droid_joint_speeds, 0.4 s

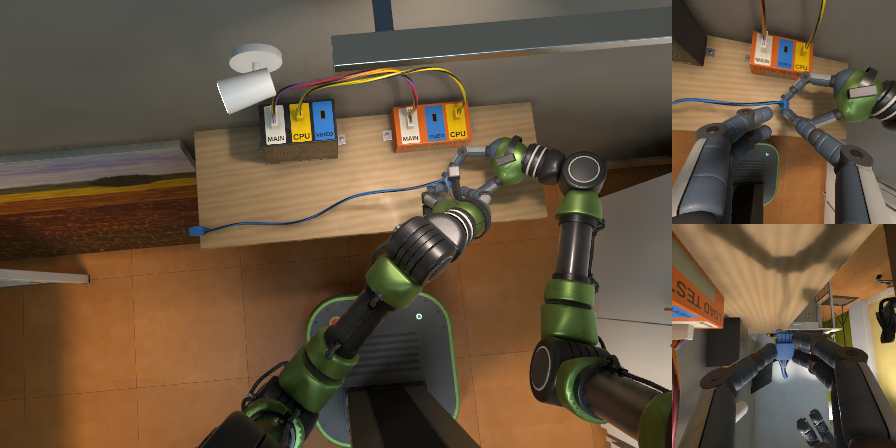R joints 17 -4 88 69 -73 157, 452 -122 945, -15 84 -52, -98 -21 -5, 14, tips 0 -15 144, 12 16 146, -12 15 146. L joints -45 -9 123 17 -62 125, 407 -94 1052, 48 -13 -87, 0 -99 15, 25, tips 0 22 145, 12 -21 147, -12 -21 147. Torso joints 762. Base. Camera 253 127 1952, 13 -1 -99, -9 -100 0

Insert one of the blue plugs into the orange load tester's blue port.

[0.09, 0.06, -0.31, 0.67, -0.03, -0.24, 1.00, 0.000, 0.000, 0.000, 0.000, 0.000, 0.000, 0.000, 0.000, 0.000, 0.02, -0.01, -0.01, 0.04, 0.05, -0.03, 0.80, 0.000, 0.000, 0.000, 0.000, 0.000, 0.000, 0.000, 0.000, 0.000, 0.000, 0.000, 0.000, 0.000]
